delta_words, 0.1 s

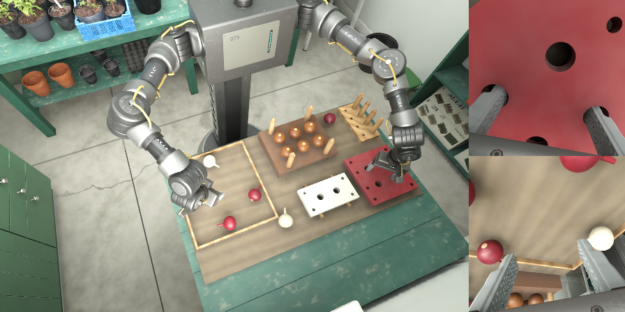R -81 935 372, 25 86 44, -86 0 51, 68. L 587 1032 480, 0 100 0, -92 0 40, 85. Base. Camera 1068, 0 88 48, 100 0 0

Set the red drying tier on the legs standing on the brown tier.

R right 0 L up 8 away 1 tipaway 0 close 11 B500500500
